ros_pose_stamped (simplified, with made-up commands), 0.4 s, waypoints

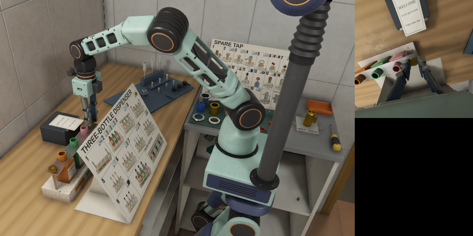R 574 43 1000, -1 0 -100, -1 -100 0, 23. Base. Camera -11 902 1722, 23 -79 -57, -95 -32 7
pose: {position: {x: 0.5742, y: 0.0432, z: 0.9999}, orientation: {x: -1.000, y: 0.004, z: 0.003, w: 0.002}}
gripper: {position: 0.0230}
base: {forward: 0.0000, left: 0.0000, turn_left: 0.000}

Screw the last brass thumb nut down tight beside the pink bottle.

pose: {position: {x: 0.5756, y: 0.0417, z: 0.9976}, orientation: {x: -1.000, y: 0.005, z: 0.003, w: -0.002}}
gripper: {position: 0.0380}
